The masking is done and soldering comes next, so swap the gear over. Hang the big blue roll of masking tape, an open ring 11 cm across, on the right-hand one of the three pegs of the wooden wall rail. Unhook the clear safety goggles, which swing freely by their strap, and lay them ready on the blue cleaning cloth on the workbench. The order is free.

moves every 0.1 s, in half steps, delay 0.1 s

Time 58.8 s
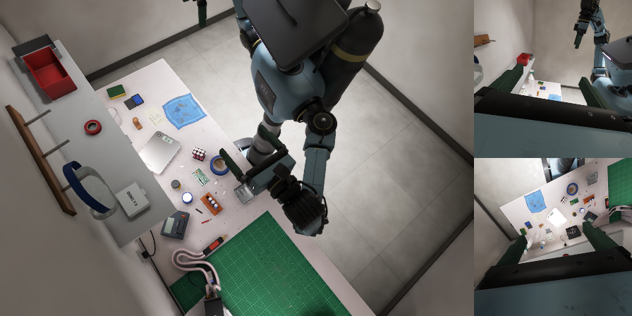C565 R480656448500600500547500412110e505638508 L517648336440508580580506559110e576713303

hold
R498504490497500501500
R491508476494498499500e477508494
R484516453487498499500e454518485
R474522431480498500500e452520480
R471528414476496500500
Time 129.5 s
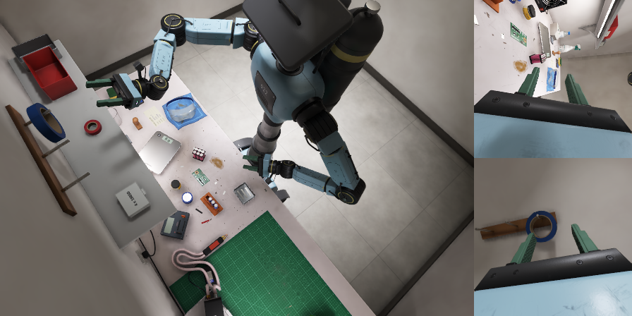C565 R407682386426455451445500583070e456710487 L535815393406522525490410543052e640764343

hold
hold
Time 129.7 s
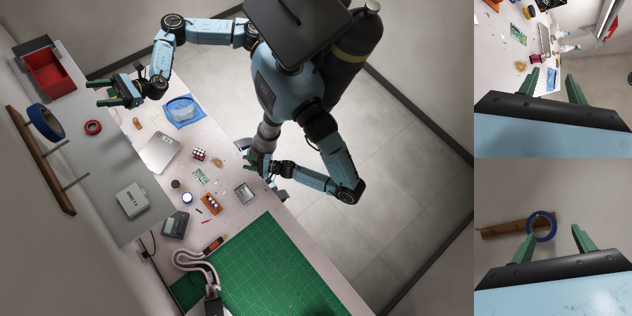C565 R407682386426455451445500583070e456710487 L535815393406522525490410543052e640764343

done
